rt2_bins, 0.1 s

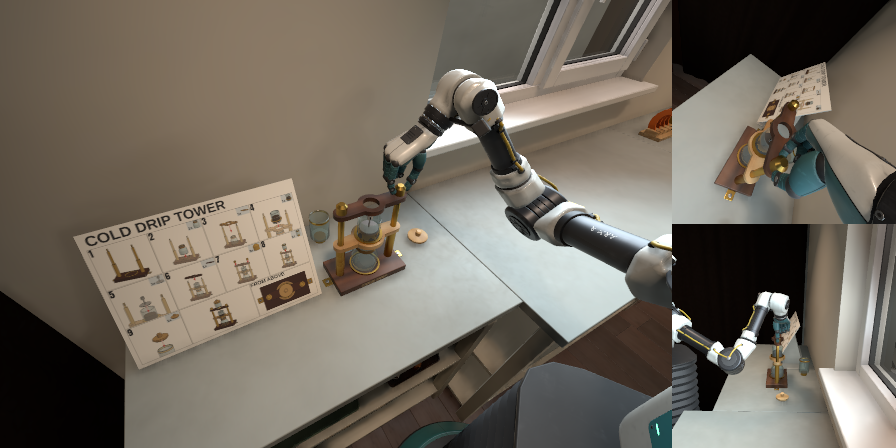R 491 -355 251, 0 0 -100, 67 74 0, 10, tips 14 29 124, 16 63 126, 6 45 70, -10 41 63, -21 41 56. Base. Camera 369 200 662, 33 -64 -69, -89 -46 1

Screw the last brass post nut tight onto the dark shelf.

0 128 128 128 128 128 128 213 128 127 128 128 130 128 128 128 128 128 128 128 128 128 128 128 128 128
